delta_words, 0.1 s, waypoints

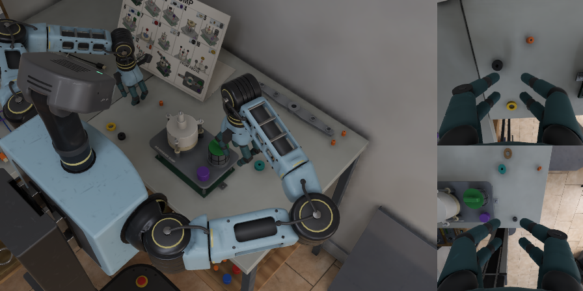R 46 970 690, 0 100 0, 73 0 -68, 30, tips 18 -23 131, 19 23 131, -19 23 131, -19 -23 131. L -283 1156 1054, 0 100 -1, 68 0 -74, 33, tips 19 25 131, 19 -25 131, -19 -25 131, -19 25 131. Base. Camera 1230, 0 81 59, 100 0 0

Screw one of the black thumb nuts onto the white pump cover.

R right 0 tipleft 1 open 1t500500500i500499500m500500500r500500500 L left 18 down 24 away 22 cw 6 open 1t500500500i500500500m500501500r500500500 B500500500
